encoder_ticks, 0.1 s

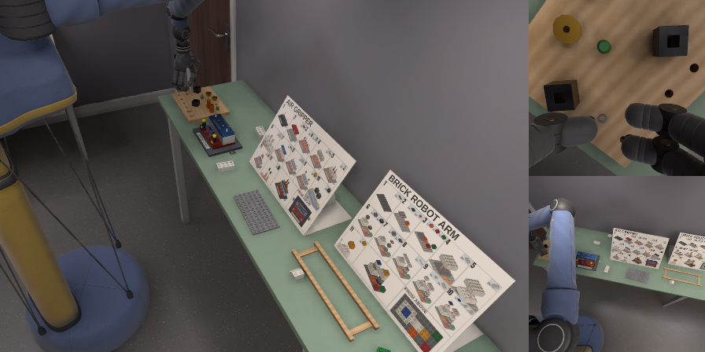R joints 91 2 -123 84 -58 5 -28, 744 120 63, -1 -1 -100, -93 -36 1, 21, tips 0 -28 159, 15 16 160, -15 15 160. Torso joints 910. Base. Camera -207 -1364 1004, 54 54 -65, 73 -69 4
3087,2073,653,3005,1384,2100,1729,21,0,-28,159,15,16,160,-15,15,160,910,0,0,2048

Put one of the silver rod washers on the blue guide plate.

3081,2061,652,2988,1387,2102,1734,14,0,-21,159,15,15,160,-15,15,160,911,0,0,2048
